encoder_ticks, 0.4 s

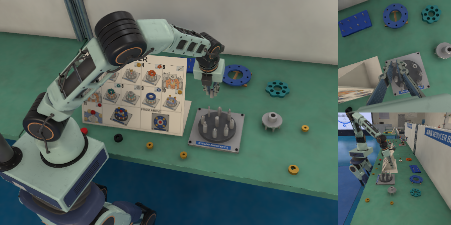R joints 72 41 44 102 -24 35 -32, 502 -295 144, 31 6 -95, 20 -98 0, 15. Torso joints 374. Base. Camera -341 -643 1024, 57 37 -74, 47 -88 -8
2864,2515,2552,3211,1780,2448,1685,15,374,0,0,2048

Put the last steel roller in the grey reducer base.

2921,2496,2562,3272,1786,2418,1648,0,374,0,0,2048
